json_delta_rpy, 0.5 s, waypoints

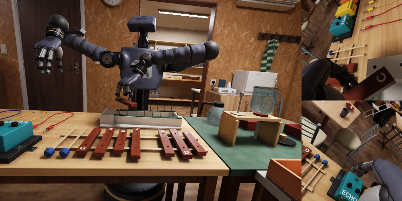R 469 -374 257, 0 0 -100, 100 0 0, 96, tips 15 -12 123, 24 105 124, 6 106 125, -10 40 66, -21 39 60. L 395 -95 135, 0 1 -100, -52 86 0, 26, tips 15 -26 124, 23 -67 126, 6 -67 125, -10 -42 56, -22 -41 51. Camera 1097 -71 287, -97 14 -21, 13 99 7

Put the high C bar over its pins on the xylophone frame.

{"right": {"position": {"x": -0.3, "y": -0.2, "z": -0.5}, "thumb": {"thumb_x": -0.1, "thumb_y": 0.3, "thumb_z": 0.1}, "index": {"index_x": -1.3, "index_y": 0.3, "index_z": -0.1}, "middle": {"middle_x": -0.6, "middle_y": 0.0, "middle_z": 0.0}, "ring": {"ring_x": -0.3, "ring_y": -0.2, "ring_z": 0.5}, "little": {"little_x": 0.3, "little_y": 0.1, "little_z": -0.1}}, "left": {"position": {"x": -40.9, "y": -24.5, "z": -12.8}, "rotation": {"roll": -0.3, "pitch": 0.2, "yaw": -32.0}, "grip": 0.12, "thumb": {"thumb_x": 1.7, "thumb_y": -15.1, "thumb_z": -3.7}, "index": {"index_x": -0.7, "index_y": 7.1, "index_z": -1.3}, "middle": {"middle_x": -0.3, "middle_y": 7.9, "middle_z": -2.9}, "ring": {"ring_x": -0.2, "ring_y": -0.2, "ring_z": -0.2}, "little": {"little_x": 0.7, "little_y": 0.8, "little_z": 0.6}}}
